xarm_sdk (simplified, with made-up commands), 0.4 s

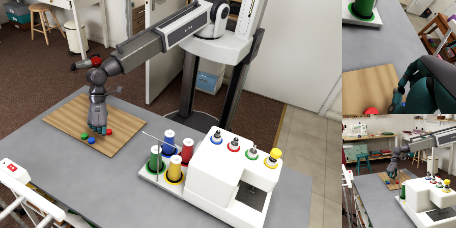R 740 -76 68, -9 -9 -99, 74 66 -13, 0, tips 18 34 104, 19 60 104, 7 33 74, -8 29 68, -17 31 60. Base. Camera 1201 523 798, -65 -39 -65, -56 82 6
arm.set_servo_cartesian([740.4, -76.4, 68.1, -172.5, 0.5, 131.5])
arm.set_gripper_position(0)
arm.move_thumb(17.6, 33.8, 103.8)
arm.move_index(19.2, 59.9, 104.2)
arm.move_middle(6.8, 33.0, 73.9)
arm.move_ring(-8.0, 28.9, 67.6)
arm.move_little(-16.9, 30.9, 59.6)
base.move(0.0, 0.0, 0.0)

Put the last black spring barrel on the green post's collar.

arm.set_servo_cartesian([724.7, 6.6, 123.2, -173.1, 0.2, 131.0])
arm.move_thumb(17.6, 35.6, 102.0)
arm.move_index(19.9, 55.1, 101.5)
arm.move_middle(6.8, 32.9, 73.4)
arm.move_ring(-8.2, 29.0, 65.5)
arm.move_little(-16.2, 31.0, 60.4)
base.move(0.0, -0.1, 0.0)
